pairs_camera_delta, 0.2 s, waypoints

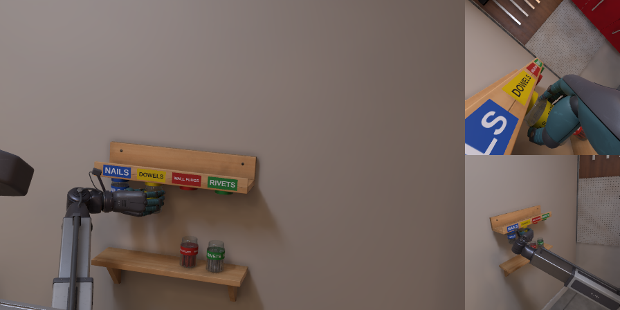R -241 117 1865, 55 -11 83, 83 15 -54, 50, tips 14 13 122, 21 78 123, 4 78 123, -13 78 120, -28 75 108. Base. Camera 1588, 7 -98 -17

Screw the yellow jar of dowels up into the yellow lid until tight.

position x=+2 y=+0 z=+1 rotation rx=+1.0 ry=-14.4 rz=-2.7 grip=-15 thumb thumb_x=+1 thumb_y=+20 thumb_z=-5 index index_x=+0 index_y=-13 index_z=-1 middle middle_x=+0 middle_y=-9 middle_z=-1 ring ring_x=+0 ring_y=-3 ring_z=+0 little little_x=+0 little_y=-2 little_z=+0 | base forward=+0 left=+0 turn_left=+0.0
